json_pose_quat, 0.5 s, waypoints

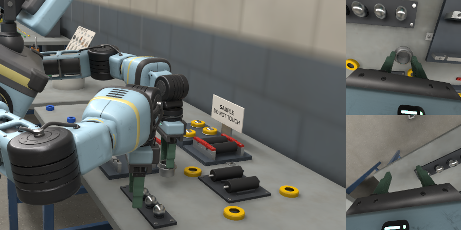R 384 -334 109, -2 -1 -100, 12 99 -1, 67. L 531 -84 79, 0 -1 -100, -1 100 -1, 43. Base. Camera 164 -1235 564, 30 91 -28, 95 -29 6
{"right": {"position": [0.384, -0.334, 0.109], "rotation": [0.009, -0.059, -0.998, 0.004], "gripper": 0.067}, "left": {"position": [0.531, -0.084, 0.079], "rotation": [0.002, 0.005, -1.000, 0.006], "gripper": 0.043}, "base": [0.000, 0.000, 0.000]}

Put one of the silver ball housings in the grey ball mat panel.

{"right": {"position": [0.455, -0.266, 0.086], "rotation": [0.007, -0.315, -0.949, 0.004], "gripper": 0.042}, "left": {"position": [0.483, 0.036, 0.122], "rotation": [0.004, 0.006, -1.000, 0.005], "gripper": 0.033}}
